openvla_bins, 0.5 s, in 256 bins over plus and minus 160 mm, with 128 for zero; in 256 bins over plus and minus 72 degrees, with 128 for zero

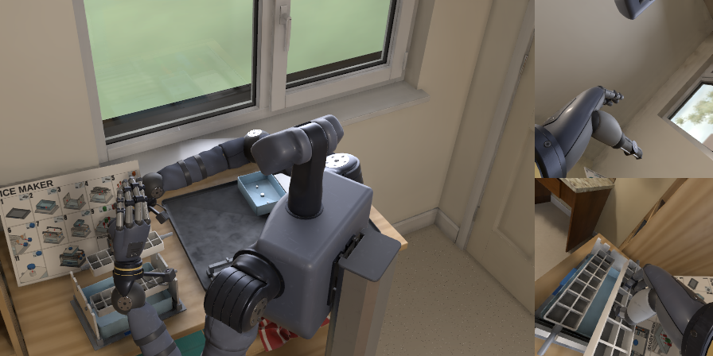R -395 213 1849, -2 77 63, -85 31 -41, 16, tips 15 25 124, 15 67 125, 6 45 63, -10 43 56, -22 41 51. L -302 38 1418, -35 -88 31, -52 46 72, 96, tips 15 12 123, 21 -106 124, 4 -106 125, -13 -107 122, -28 -104 102. Base. Camera 1532, 3 -77 -64

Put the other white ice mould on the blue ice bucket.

113 149 130 128 127 127 1 128 128 128 128 128 128 128 128 128 128 128 128 128 128 128 128 128 128 128 128 128 255 128 128 128 128 128 128 128 128 128 128 128 128 128 128 128 128 128 128
